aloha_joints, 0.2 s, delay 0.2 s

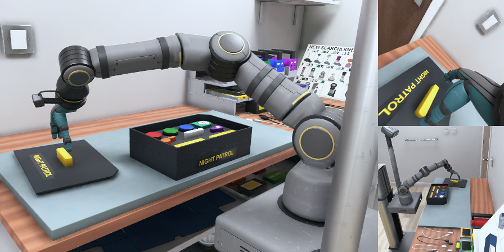R joints -10 54 60 68 -82 73 82, 530 339 82, 0 0 -100, 99 -15 0, 81, tips 13 -13 102, 18 91 103, 3 92 104. Torso joints 480. Base. Camera -229 650 360, 69 -66 -29, -68 -73 4
[-0.183, 0.937, 1.052, 1.185, -1.429, 1.279, 1.427, 1.00, 0.013, -0.013, 0.102, 0.018, 0.091, 0.103, 0.003, 0.092, 0.104, 0.480, 0.000, 0.000, 0.000]

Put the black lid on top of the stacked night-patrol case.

[-0.179, 0.942, 1.045, 1.203, -1.436, 1.266, 1.443, 1.00, 0.013, -0.012, 0.102, 0.018, 0.091, 0.103, 0.003, 0.092, 0.104, 0.480, 0.000, 0.000, 0.000]
